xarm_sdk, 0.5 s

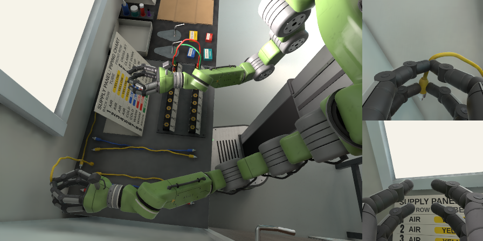R 575 -117 1100, 100 -2 9, -2 -100 -10, 22, tips 19 -19 147, 18 19 147, -18 19 147, -18 -19 147. L 771 249 1152, 98 -20 -2, -19 -88 -43, 0, tips 19 13 144, 18 3 143, -18 -9 144, -18 12 146. Base. Camera 460 336 1776, -6 -38 -92, -100 9 3
right.set_servo_cartesian([575.0, -117.0, 1100.1, -47.2, -82.4, -133.9])
right.set_gripper_position(151)
right.move_thumb(18.7, -19.2, 146.8)
right.move_index(18.4, 19.2, 146.8)
right.move_middle(-18.4, 19.2, 146.6)
right.move_ring(-18.4, -19.4, 147.0)
left.set_servo_cartesian([770.6, 248.7, 1151.9, -92.2, -64.7, -99.7])
left.set_gripper_position(0)
left.move_thumb(18.6, 13.3, 144.1)
left.move_index(18.4, 3.4, 143.2)
left.move_middle(-18.4, -9.0, 144.5)
left.move_ring(-18.4, 12.0, 146.3)
base.move(0.0, 0.0, 0.0)

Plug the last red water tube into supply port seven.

right.set_servo_cartesian([574.8, -117.7, 1100.2, -47.1, -82.4, -134.0])
right.set_gripper_position(149)
right.move_thumb(18.7, -19.6, 146.9)
right.move_index(18.4, 19.2, 146.9)
right.move_middle(-18.4, 19.1, 146.6)
right.move_ring(-18.4, -20.1, 147.2)
left.set_servo_cartesian([771.5, 250.5, 1152.8, -92.1, -64.8, -99.8])
left.move_thumb(18.9, -15.6, 126.5)
left.move_index(18.4, 40.0, 109.5)
left.move_middle(-18.4, 34.0, 111.5)
left.move_ring(-18.4, -34.9, 109.4)
